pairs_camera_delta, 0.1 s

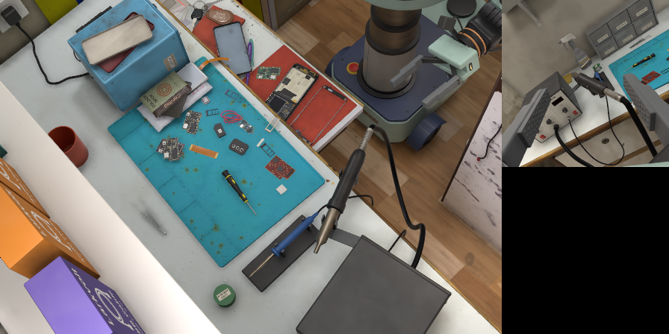R 309 -146 1172, -78 62 -9, -49 -52 70, 80. Camera 2048, -12 -39 -91

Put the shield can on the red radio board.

position x=+0 y=+0 z=+0
